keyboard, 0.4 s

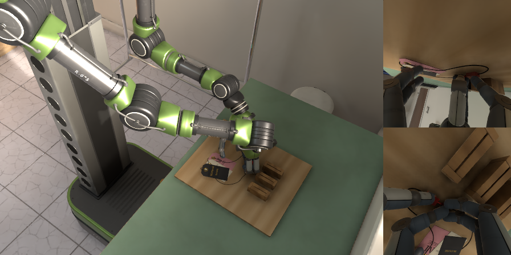R 205 1036 664, 5 99 -14, 19 -15 -97, 0, tips 0 -6 128, 12 4 130, -12 -2 128. L 174 1013 704, -11 66 -74, 99 8 -7, 90, tips 0 54 145, 12 -53 147, -12 -53 147. Base. Camera 1865, 1 78 63, 100 -1 0

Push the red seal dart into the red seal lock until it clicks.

R> d2 w3 L> x1 thumb 0 -1 1
